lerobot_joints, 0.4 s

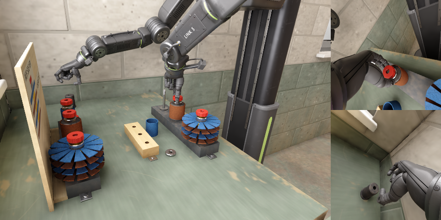R joints 24 25 -24 65 -2 -44 48, 619 -338 102, 17 -7 -98, 91 -38 18, 26, tips 13 13 90, 13 66 91, 5 36 63, -9 33 56, -18 33 50. L joints 70 27 -121 105 91 -31 -53, 294 10 119, 1 2 -100, 50 86 2, 36, tips 13 -15 105, 20 -63 106, 5 -63 105, -9 -34 55, -18 -32 49. Torso joints 933. Base. Camera 658 595 358, -44 -81 -39, -89 46 4
{"right_j1.pos": 24.3, "right_j2.pos": 25.0, "right_j3.pos": -23.7, "right_j4.pos": 65.4, "right_j5.pos": -2.3, "right_j6.pos": -43.9, "right_j7.pos": 48.2, "right_grip.pos": 32, "right_thumb_x.pos": 12.8, "right_thumb_y.pos": 12.9, "right_thumb_z.pos": 90.2, "right_index_x.pos": 13.3, "right_index_y.pos": 65.8, "right_index_z.pos": 91.2, "right_middle_x.pos": 5.3, "right_middle_y.pos": 36.3, "right_middle_z.pos": 62.9, "right_ring_x.pos": -8.6, "right_ring_y.pos": 33.5, "right_ring_z.pos": 55.7, "right_little_x.pos": -18.0, "right_little_y.pos": 32.9, "right_little_z.pos": 50.3, "left_j1.pos": 70.1, "left_j2.pos": 26.7, "left_j3.pos": -120.8, "left_j4.pos": 104.6, "left_j5.pos": 91.3, "left_j6.pos": -31.0, "left_j7.pos": -52.5, "left_grip.pos": 44, "left_thumb_x.pos": 13.2, "left_thumb_y.pos": -15.0, "left_thumb_z.pos": 104.7, "left_index_x.pos": 19.7, "left_index_y.pos": -63.3, "left_index_z.pos": 105.8, "left_middle_x.pos": 4.9, "left_middle_y.pos": -63.3, "left_middle_z.pos": 105.2, "left_ring_x.pos": -8.7, "left_ring_y.pos": -33.9, "left_ring_z.pos": 54.6, "left_little_x.pos": -17.9, "left_little_y.pos": -32.3, "left_little_z.pos": 49.4, "t1.pos": 932.8, "forward.pos": 0.0, "left.pos": 0.0, "turn_left.pos": 0.0}

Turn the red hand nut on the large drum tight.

{"right_j1.pos": 24.2, "right_j2.pos": 25.2, "right_j3.pos": -23.7, "right_j4.pos": 65.6, "right_j5.pos": -2.2, "right_j6.pos": -44.1, "right_j7.pos": 48.1, "right_grip.pos": 32, "right_thumb_x.pos": 12.7, "right_thumb_y.pos": 13.0, "right_thumb_z.pos": 90.1, "right_index_x.pos": 13.0, "right_index_y.pos": 66.1, "right_index_z.pos": 91.1, "right_middle_x.pos": 5.3, "right_middle_y.pos": 36.3, "right_middle_z.pos": 63.0, "right_ring_x.pos": -8.7, "right_ring_y.pos": 33.4, "right_ring_z.pos": 55.7, "right_little_x.pos": -17.8, "right_little_y.pos": 32.9, "right_little_z.pos": 50.4, "left_j1.pos": 38.5, "left_j2.pos": 39.6, "left_j3.pos": -93.7, "left_j4.pos": 119.3, "left_j5.pos": 21.7, "left_j6.pos": -45.5, "left_j7.pos": 24.9, "left_grip.pos": 44, "left_thumb_x.pos": 13.3, "left_thumb_y.pos": -15.3, "left_thumb_z.pos": 104.7, "left_index_x.pos": 19.7, "left_index_y.pos": -63.5, "left_index_z.pos": 105.8, "left_middle_x.pos": 5.0, "left_middle_y.pos": -63.1, "left_middle_z.pos": 105.2, "left_ring_x.pos": -8.7, "left_ring_y.pos": -33.8, "left_ring_z.pos": 54.7, "left_little_x.pos": -17.6, "left_little_y.pos": -32.4, "left_little_z.pos": 49.7, "t1.pos": 931.8, "forward.pos": 0.0, "left.pos": 0.0, "turn_left.pos": 0.0}
